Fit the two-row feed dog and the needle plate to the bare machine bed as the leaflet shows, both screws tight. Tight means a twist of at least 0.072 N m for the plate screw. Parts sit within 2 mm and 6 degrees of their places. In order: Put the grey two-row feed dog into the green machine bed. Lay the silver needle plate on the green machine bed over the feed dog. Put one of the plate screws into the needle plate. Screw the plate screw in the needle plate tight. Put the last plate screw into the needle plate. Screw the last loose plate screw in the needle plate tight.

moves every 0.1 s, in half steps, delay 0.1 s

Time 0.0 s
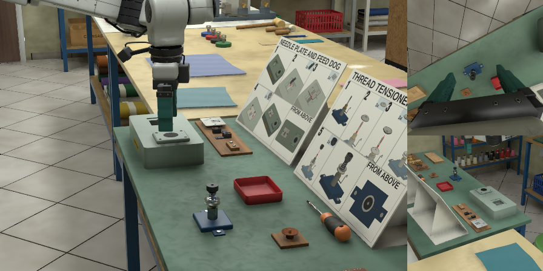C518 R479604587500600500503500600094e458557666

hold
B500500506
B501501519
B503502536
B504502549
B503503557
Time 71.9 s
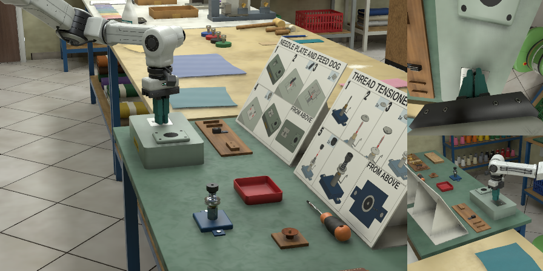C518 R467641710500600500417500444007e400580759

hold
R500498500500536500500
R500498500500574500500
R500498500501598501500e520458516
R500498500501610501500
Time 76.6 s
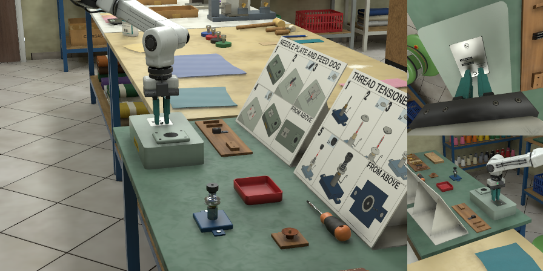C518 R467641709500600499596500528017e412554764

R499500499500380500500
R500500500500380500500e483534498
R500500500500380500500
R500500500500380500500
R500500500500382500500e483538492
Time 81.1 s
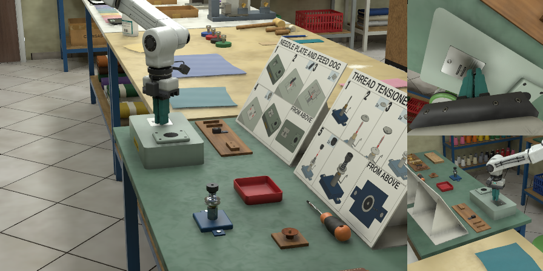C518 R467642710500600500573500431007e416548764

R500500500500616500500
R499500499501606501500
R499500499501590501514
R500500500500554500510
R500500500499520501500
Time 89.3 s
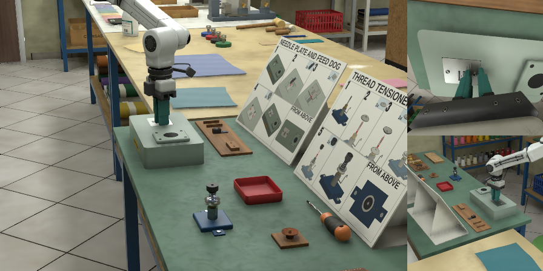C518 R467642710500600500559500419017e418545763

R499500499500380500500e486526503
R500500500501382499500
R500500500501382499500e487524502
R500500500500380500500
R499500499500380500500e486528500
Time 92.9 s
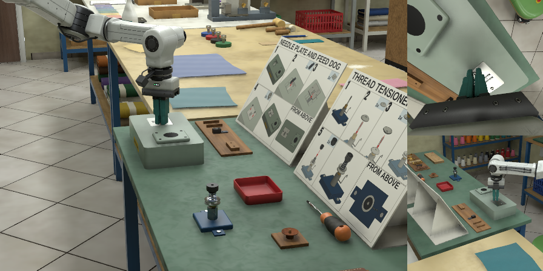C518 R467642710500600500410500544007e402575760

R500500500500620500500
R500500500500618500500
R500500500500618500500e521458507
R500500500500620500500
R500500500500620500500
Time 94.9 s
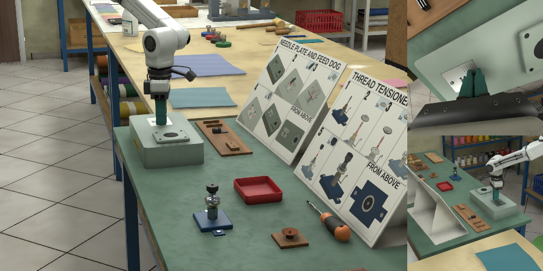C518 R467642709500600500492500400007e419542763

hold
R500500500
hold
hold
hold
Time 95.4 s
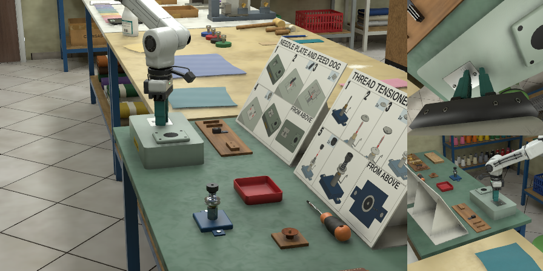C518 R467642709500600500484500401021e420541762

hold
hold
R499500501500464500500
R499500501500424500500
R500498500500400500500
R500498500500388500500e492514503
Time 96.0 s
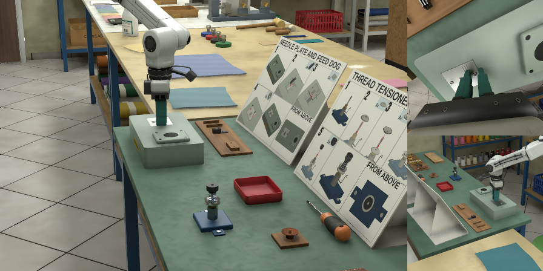C518 R467642710500600500511500401017e419543763

R500500500501382499500
R500500500501380499500
R499500499500380500500e486528503
R500498500500380500500
R500500500501380499500e487524502
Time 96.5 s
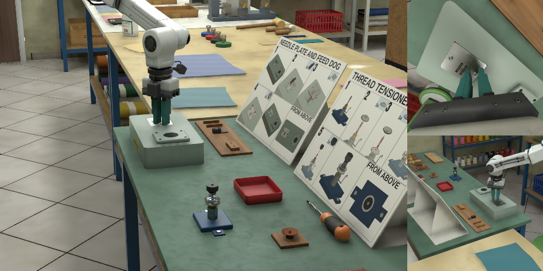C518 R467642710500600500593500463017e415549764

R500500500501382499500
R499500499500382500500e484528502
R500500500500380500500
R500500500500380500500e489528497
R500500500500380500500
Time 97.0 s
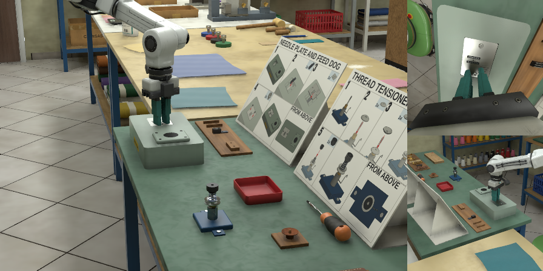C518 R467642710500600500575500566017e411556764

R500498500501380499500
R499500499500382500500
R500500500500382500500e484536493
R499500501500380500500
R500498500500380500500
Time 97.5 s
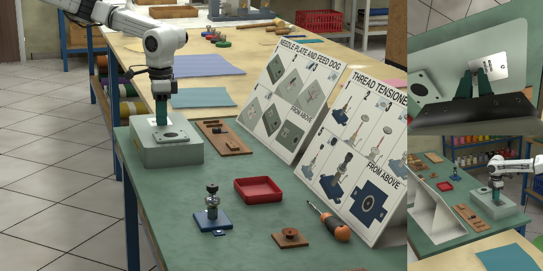C518 R467642710500600500474500597017e406566763

R500500500503380500500e483542486
R500500500503382500500
R500500500500382500500e483542483
R499500499500380500500
R500500500501382499500e481546479
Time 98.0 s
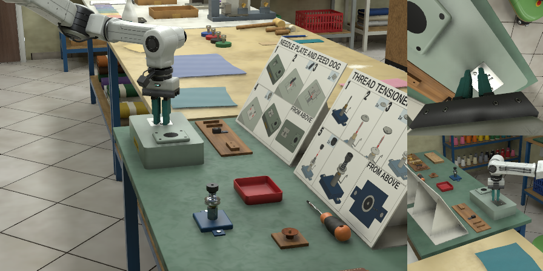C518 R467642710500600500402500520017e401578759

R500500500501394499500
R500498500501410499483
R499498499500446500500
hold
hold
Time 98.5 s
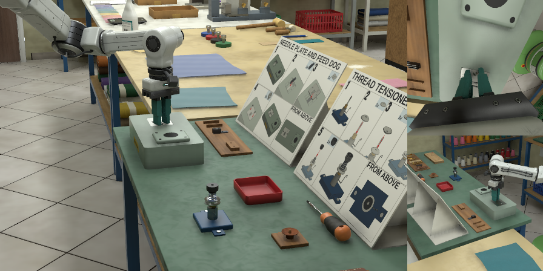C518 R467642710500600500421500438017e397589753

R500500500
hold
hold
hold
R500500500500506500500e503492506
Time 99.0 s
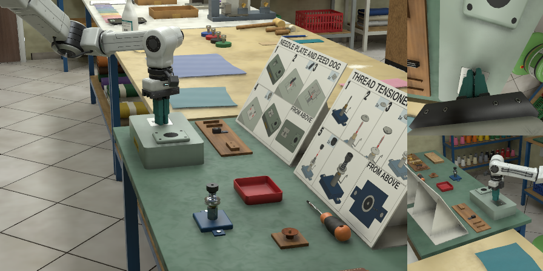C518 R467642710500600500422500438007e397589753

R500500500500536500500e509478514
R500500500500572500500
R500500500500598500500e518458522
R500500500500612500500
R500500500500618500500e520450522
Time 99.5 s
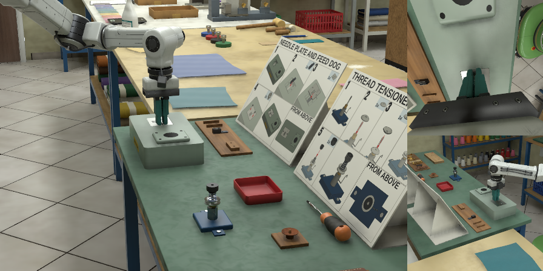C518 R467642710500600500402500480007e400582757

R500500500500620500500
R500500500500620500500e523450516
R500500500501618501500
R500500500501618501500
R500500500500620500500e520458508
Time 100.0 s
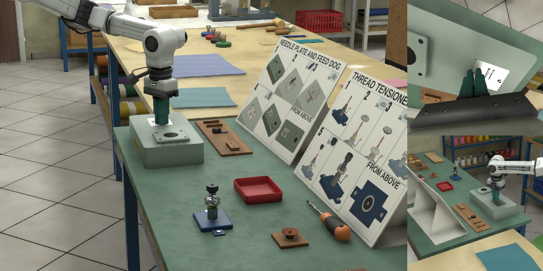C518 R467642710500600500438500578007e405569762

R500500500500620500500
R500500500500618500500
R500500500501618501500e521462504
R500498500501620501500
R500500500500620500500
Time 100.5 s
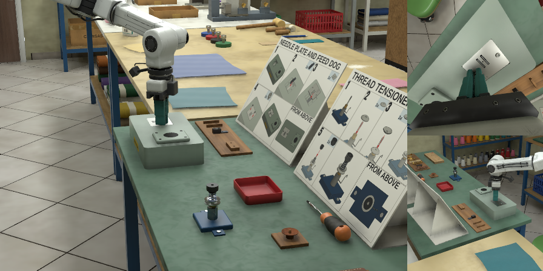C518 R467642709500600500542500591007e410559764

R500498500500620500500e516466501
R500498500500620500500
R500498500500620500500e520466497
R500498500500618500500
R500498500500620500500
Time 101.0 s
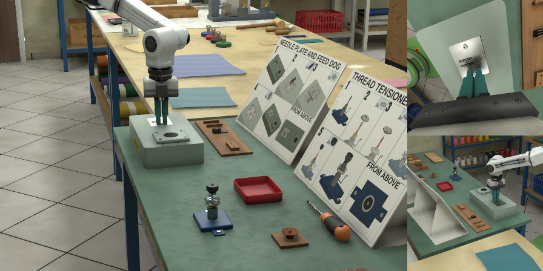C518 R467642709500600500600500502007e414551764

R500498500500620500500e514472497
R500498500500620500500
R500498500500620500500
R500498500499618501500e514478494
R500498500499608501500
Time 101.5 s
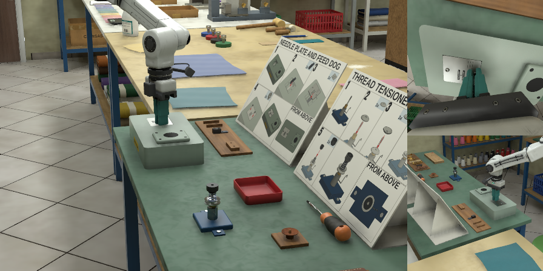C518 R467642709500600500547500412007e418544763

R500498500500590500515
R500498500500554500509
R500498500500520500500
R500498500500504500500
hold
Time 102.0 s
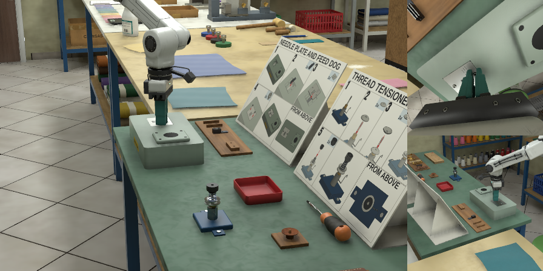C518 R467642709500600500484500401013e420541762

hold
hold
hold
R499500499500470500500
R499500499500440500500e496508502
R500500500500422500500
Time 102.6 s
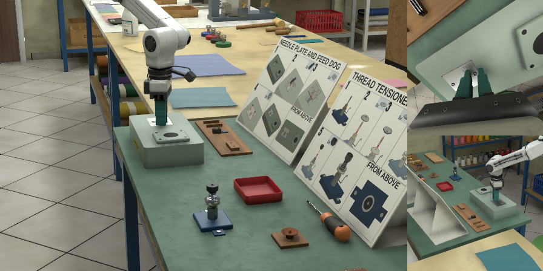C518 R467642709500600500498500400017e419542762

R500500500501414499500
R499500501501416499500e496508502
R500498500500430500483
R500498500500458500500
hold
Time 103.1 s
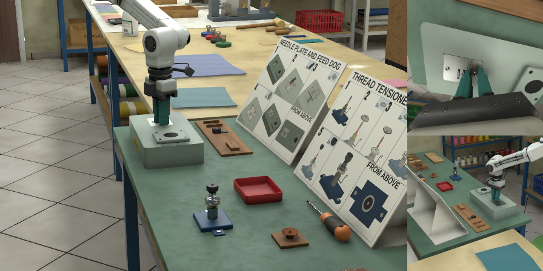C518 R467642709500600500563500422017e418545763

hold
hold
hold
hold
hold
R500500500500504500500
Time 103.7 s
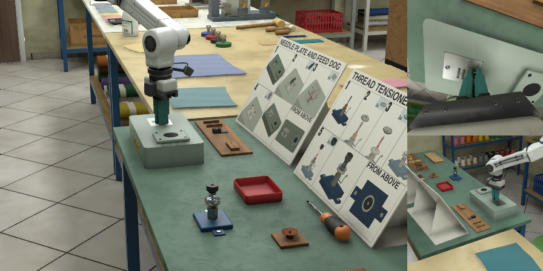C518 R467642709500600500565500424007e418545763

R500500500500528500500
R499500499500556500500
R499500499500578500500
R499500499499588501500e510484496
R500500500499584501500
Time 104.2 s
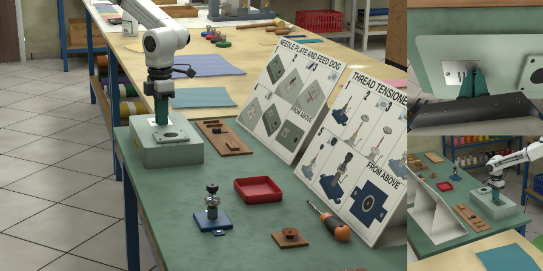C518 R467642709500600500533500406007e418544763

R500500500500570500514
R500498500500542500509
hold
hold
hold
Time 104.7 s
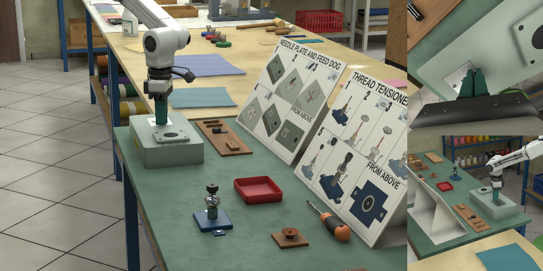C518 R467642709500600500484500401007e419541762

hold
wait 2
R499500499
Re492518503
Re479538508
R500498500e479536508
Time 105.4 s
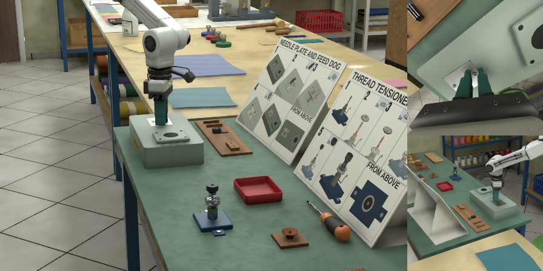C518 R467642709500600500484500401017e419543763

R500490500e486516506
R500478500e497492503
R499458501e496472507
R496444499500500500540e488482510
R491436497500500500540e475496515
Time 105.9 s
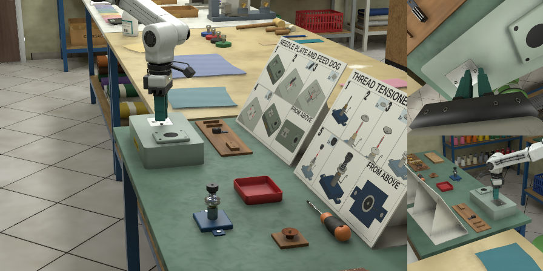C518 R467637709500600500484500401017e416545764

R489436497500500500540e473504513
R487440496500500500540e476508511
R487452496501500501540e480512509
R491466497501500501540
R496480499500500500540
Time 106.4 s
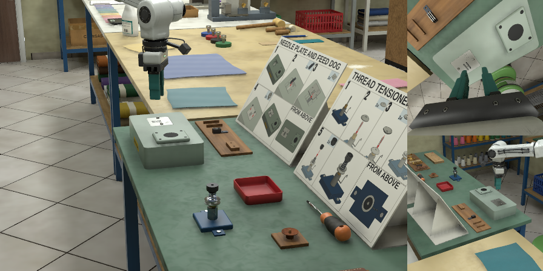C518 R464621709500600500484500401036e409545768

R497490500500500500540
R500496500500500500540
hold
R500500500
hold
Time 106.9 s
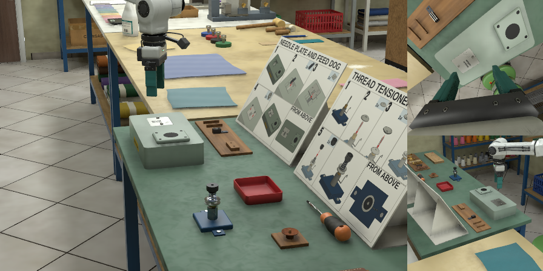C518 R464618709500600500484500401081e409544768

hold
hold
hold
hold
hold
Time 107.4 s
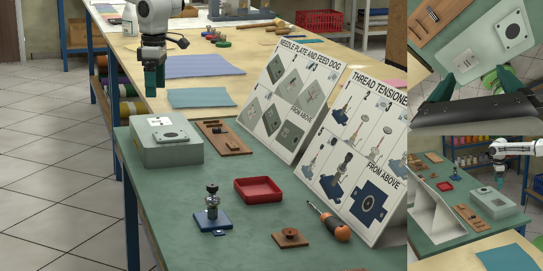C518 R464619709500600500484500401094e409545768

hold
hold
hold
hold
hold
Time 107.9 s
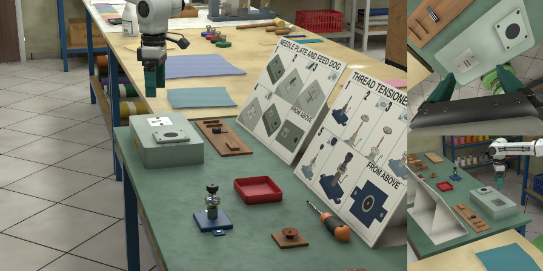C518 R464619709500600500484500401094e409545768

done
